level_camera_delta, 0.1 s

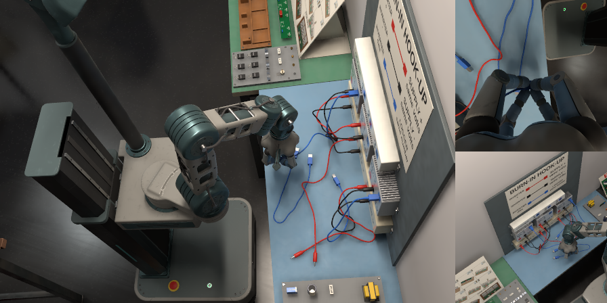R -38 1278 671, -6 100 2, -59 -5 81, 8, tips 0 -17 153, 11 0 152, 0 10 151, -16 0 153. Base. Camera 1377, -14 87 48, 99 16 0

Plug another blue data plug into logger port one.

R513475512514549489492t499525483i478495484m496477483r537496468 B500500500
